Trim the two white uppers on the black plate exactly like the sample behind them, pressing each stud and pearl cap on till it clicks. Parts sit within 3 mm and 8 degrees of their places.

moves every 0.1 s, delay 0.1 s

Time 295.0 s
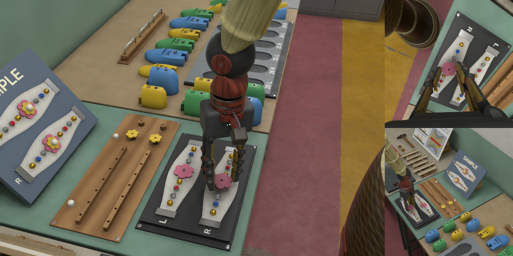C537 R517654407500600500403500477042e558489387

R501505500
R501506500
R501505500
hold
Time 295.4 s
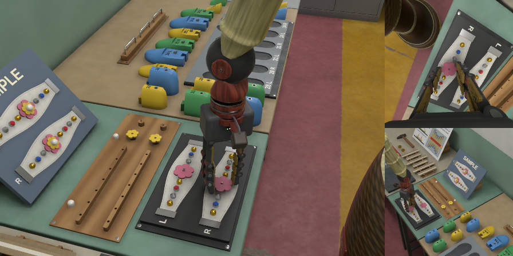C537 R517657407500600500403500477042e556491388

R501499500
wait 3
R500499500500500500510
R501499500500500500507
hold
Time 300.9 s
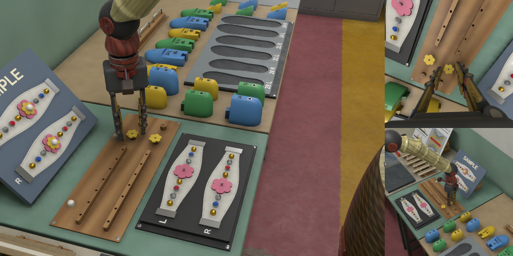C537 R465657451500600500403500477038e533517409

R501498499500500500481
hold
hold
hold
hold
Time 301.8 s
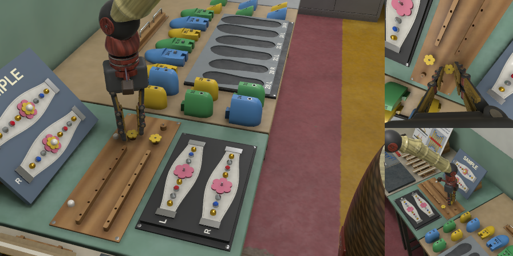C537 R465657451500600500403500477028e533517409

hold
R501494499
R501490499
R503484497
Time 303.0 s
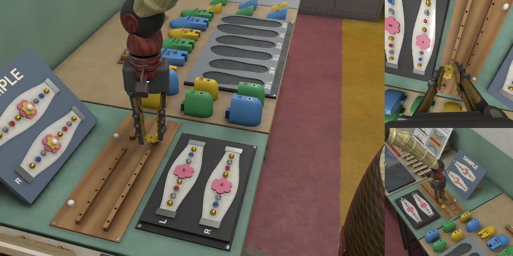C537 R482650434500600500400500504028e544500399

R535501464499516500500
R529502470500514500500
R523503477500511499500
R516503485499507499500
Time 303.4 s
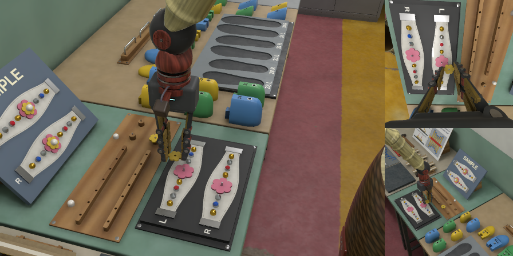C537 R494651422499600501403499523028e549495394

R510502491499504499500
R505501496
hold
hold
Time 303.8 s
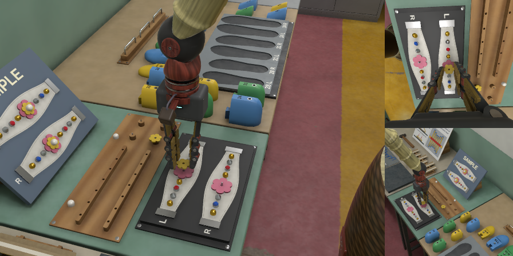C537 R497652418500600500404500528028e550495392

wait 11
R501501500
R502504501
R502505501
R501504500
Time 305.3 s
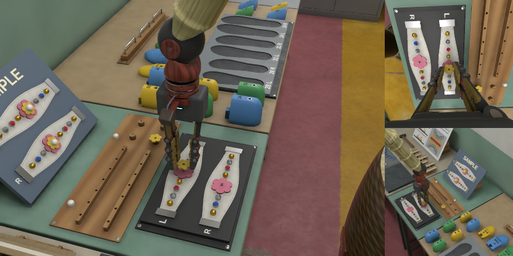C537 R497653419501600500404501528028e549496392

R501503499
R501503499
R501503500
R501503500
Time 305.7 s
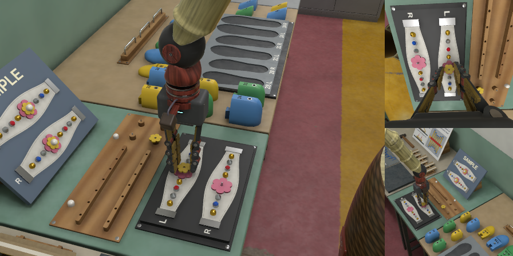C537 R497655419500600500404500528028e548497393

R501502500
hold
R501499500
hold
hold
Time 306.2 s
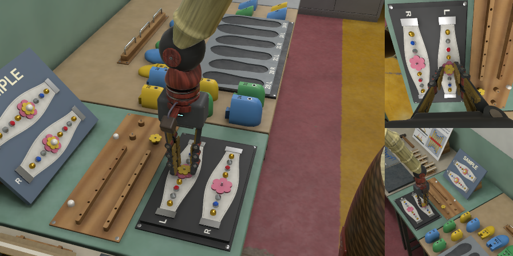C537 R497657419500600500404500528028e547497393

R500499500500500500510
hold
hold
hold
hold
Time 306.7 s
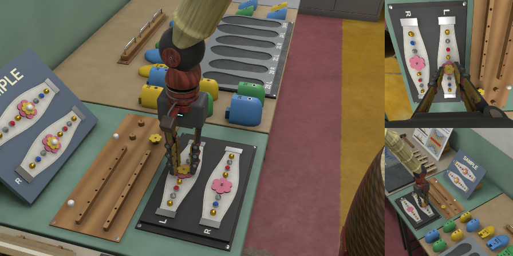C537 R497657419500600500404500528028e547498393

hold
hold
hold
R501497500
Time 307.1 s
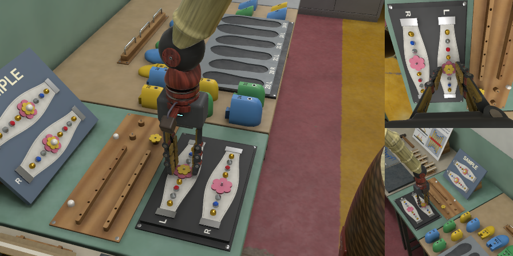C537 R497657419500600500404500528038e547498393

R502494500
R501489500
R500484500
R498483503500498501500
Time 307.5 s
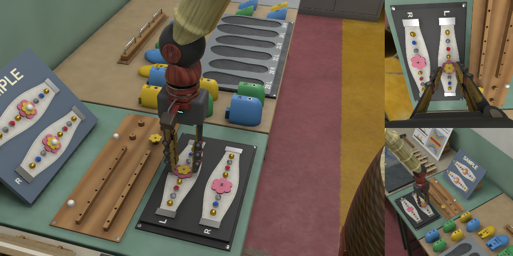C537 R497654419500600500404500528038e548496393

R496487508500496500500
R492491515500493500500
R488496521500489500500
R484498527500485500500
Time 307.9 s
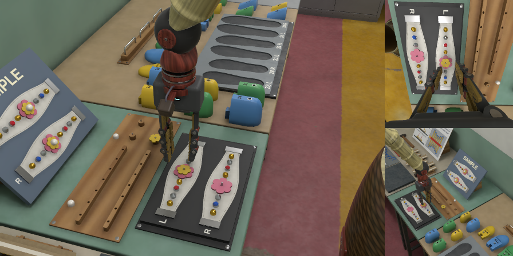C537 R494649424500600500402500518038e549495394

R481499532500483500500
R479499534500482501500
R480500534500483501500
R483501529501484500500
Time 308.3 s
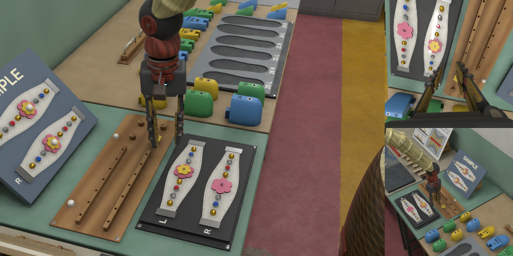C537 R486650437500600499400500496038e546499400

R485503524501487500500
R489504516501491501500
R494503510501494501500
R498500505
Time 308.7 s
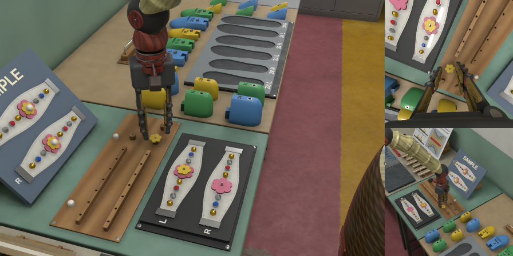C537 R480652446500600499402500478038e542506406

R500499502
R500499500500500500500
hold
hold
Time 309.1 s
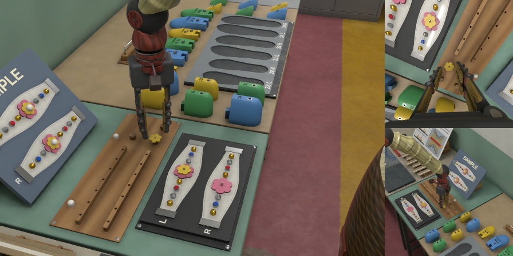C537 R480652447500600499403500477038e542506407

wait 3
R501498499
hold
R501498498
hold
hold
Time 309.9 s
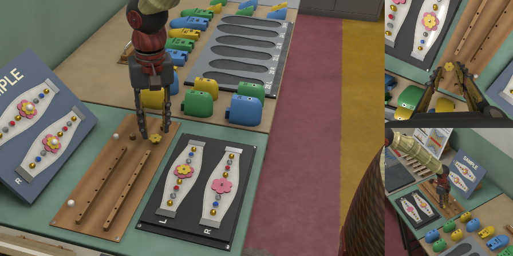C537 R480652447500600499403500477038e542506407

hold
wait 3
R501502499
R501506499
R501509499
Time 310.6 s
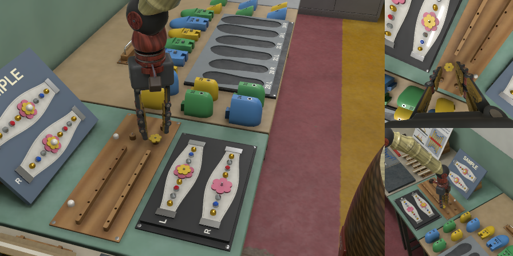C537 R480653447500600499403500477038e542507407

R500507500
R501505500
R501502499
hold
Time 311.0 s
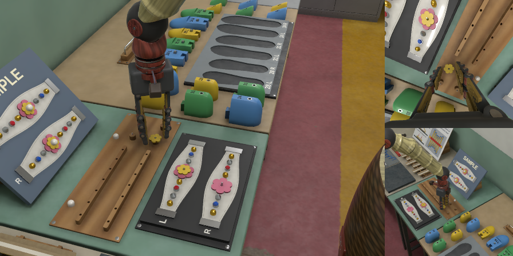C537 R480657447500600499403500477038e540509408

hold
R501499499500500500481
hold
hold
hold
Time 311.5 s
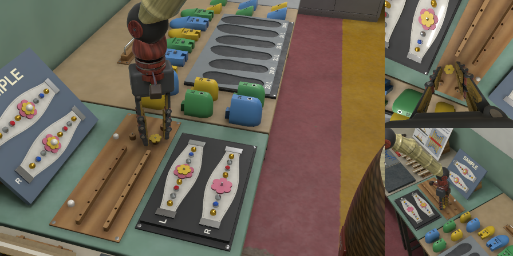C537 R480657447500600499403500477038e540510408

hold
hold
hold
hold
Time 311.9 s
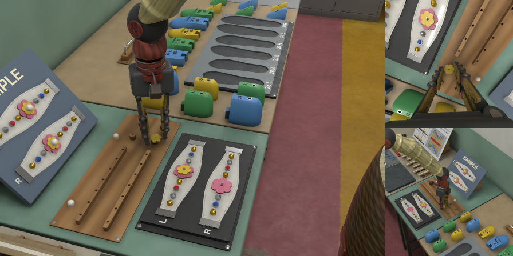C537 R480657447500600499403500477028e540510408

hold
hold
hold
hold
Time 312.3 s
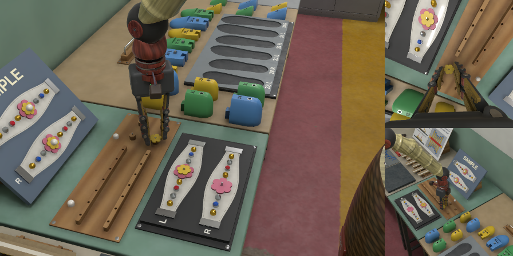C537 R480657447500600499403500477028e540510408

R501494499
R501490499
R502484498
R505482495500501500500
R509483490500503500500
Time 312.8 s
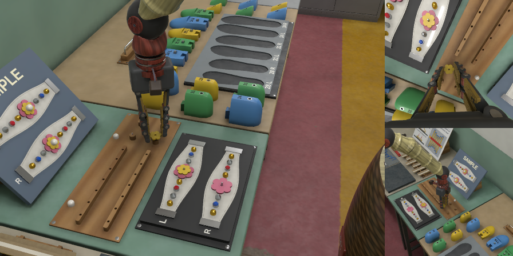C537 R480654447500600499403500477028e541507407

R515488484500506500500
R522493476500509500500
R528497471500511500500
R533499465500512499500
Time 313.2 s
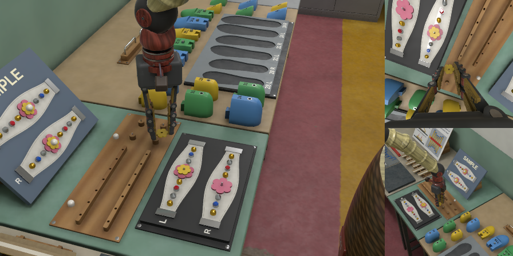C537 R487649439499600500401499487028e547499401

R536499463500513499500
R537499461500514500500
R537499461499514500500
R535499463499514499500
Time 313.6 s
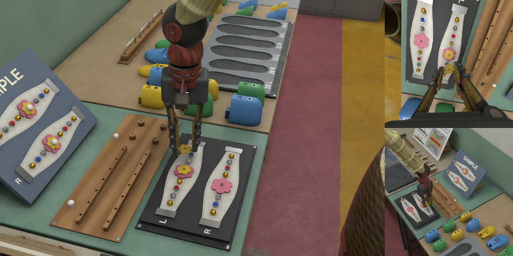C537 R500649426499600501400499504028e553493395

R533501467499513499500
R528503472499511499500
R522503478499508500500
R515503485500505500500
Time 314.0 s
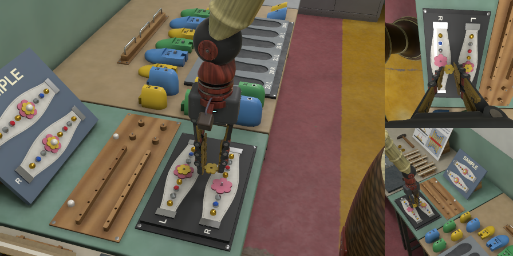C537 R513650412500600500403500523028e558488388

R510502491500503500500
R505500496
hold
hold
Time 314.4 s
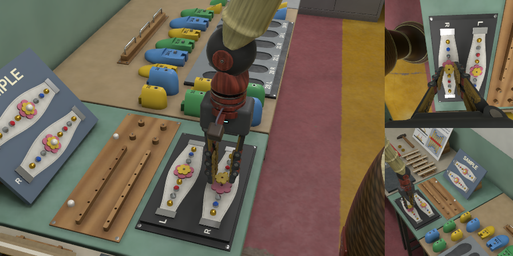C537 R517651407500600500404500528028e560488386

hold
hold
hold
R501499501
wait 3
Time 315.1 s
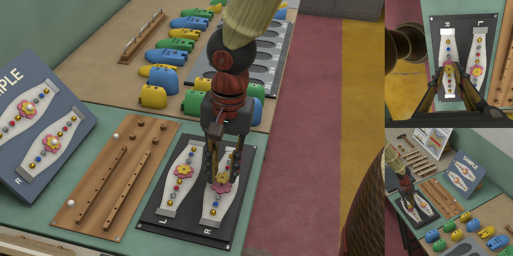C537 R517651407500600500404500528028e560488386

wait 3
R501502500
R501505500
R501505500
R501503500
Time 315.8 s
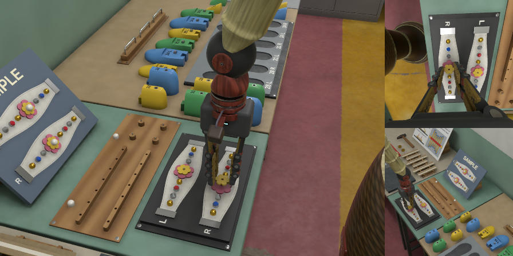C537 R517653407500600500404500528028e559489387

R501503500
R501504500
R500503500
R500502500
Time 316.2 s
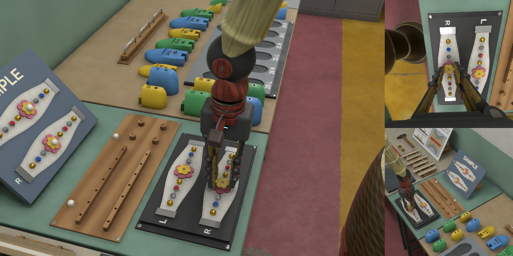C537 R517655407500600500404500528027e557490387

R501501500
R501501500
R501500500
hold
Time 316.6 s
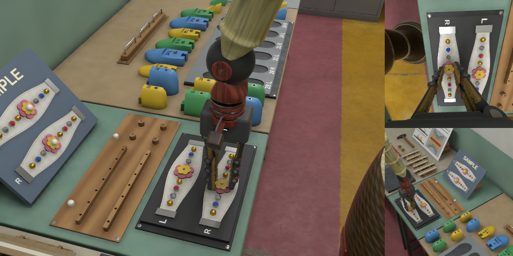C537 R517656407500600500404500528028e557491388

hold
R501499500500501500510
hold
hold
hold
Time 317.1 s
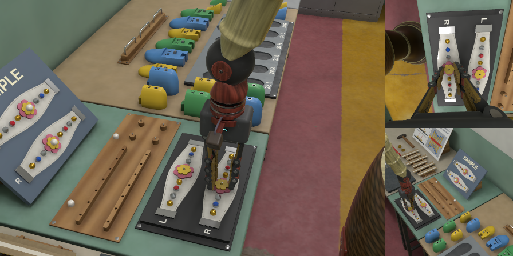C537 R517656407500600500404500529028e557491388

hold
hold
hold
hold
